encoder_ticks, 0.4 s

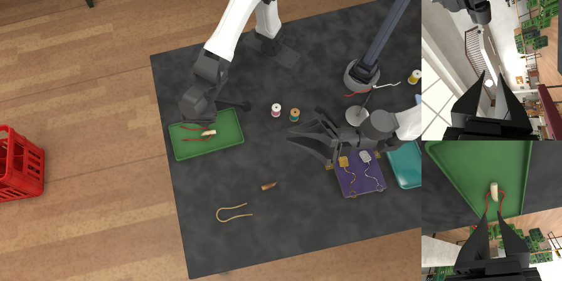R joints 5 10 107 44 105 42, 425 -287 66, 35 -24 -91, 64 76 5, 21. L joints 42 2 146 -71 89 57, 370 -32 222, 72 -66 22, 51 28 -81, 25. Camera 719 114 1128, -22 -31 -93, -62 78 -11
2100,2161,3261,2544,3246,2531,21,2528,2073,3713,1235,3066,2694,25

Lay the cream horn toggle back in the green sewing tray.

2103,2090,3223,2654,3247,2533,21,2528,2073,3713,1235,3066,2694,25
